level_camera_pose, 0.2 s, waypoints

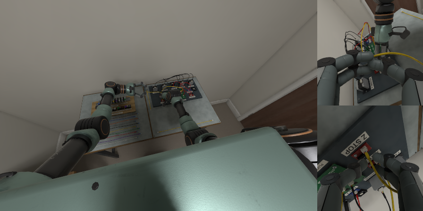R 43 755 521, -25 84 49, -87 -41 26, 8, tips 0 -13 145, 12 12 147, -12 13 146. L -84 594 479, 93 31 21, -3 61 -79, 0, tips 0 5 129, 12 -3 131, -12 -3 131. Base. Camera 812, 0 86 51, 100 0 0
R511689380475584549413459526008t500500500i500500500m500500500 L479649370593531521497561421000t500500500i500500500m500500500 B500500500

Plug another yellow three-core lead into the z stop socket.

R511689380475584549413459526000t500505500i500494500m500496500 L479649370593531521497561421001t500486489i500512492m500512491
